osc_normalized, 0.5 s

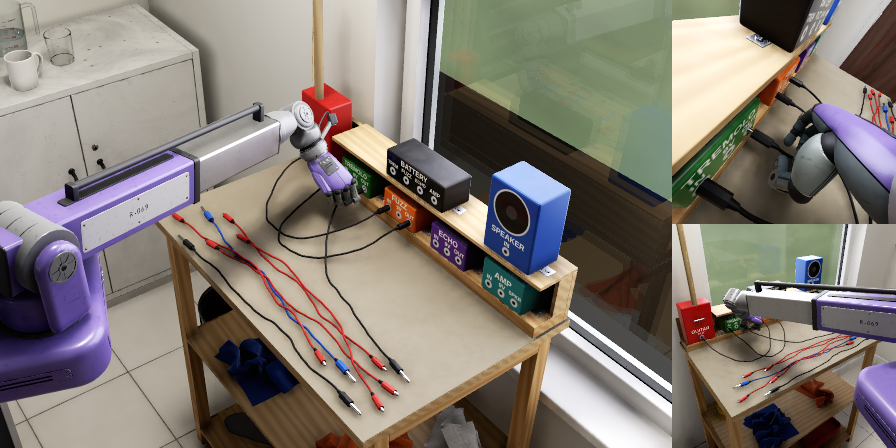R 705 375 883, 20 17 -96, 38 -92 -8, 2, tips 18 32 104, 18 63 105, 7 36 87, -9 32 78, -18 32 70. Base. Camera 227 -1182 2053, 22 76 -61, 96 -28 0

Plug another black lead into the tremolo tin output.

[0.018, 0.005, -0.010, 0.034, -0.071, -0.089, 0.95, 0.000, 0.000, 0.000, 0.000, 0.000, 0.000, 0.000, 0.000, 0.000, 0.000, 0.000, 0.000, 0.000, 0.000, 0.000, 0.000, 0.000, 0.000]
